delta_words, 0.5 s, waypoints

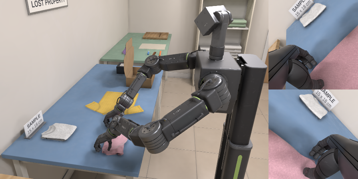R -153 805 1191, 0 100 0, -98 0 19, 29, tips 13 19 104, 17 60 106, 4 60 105, -11 60 102, -23 62 92. L -168 803 980, 0 100 0, 98 0 -19, 34, tips 13 -16 104, 18 -63 105, 3 -63 105, -10 -63 102, -23 -65 92. Base. Camera 821, 0 42 91, 100 1 0

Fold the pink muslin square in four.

R right 0 close 16t500508500i500490500m500492500r500490500l500491500 L right 0 close 12t500494500i500507500m500507500r500508500l500508500 B500500500
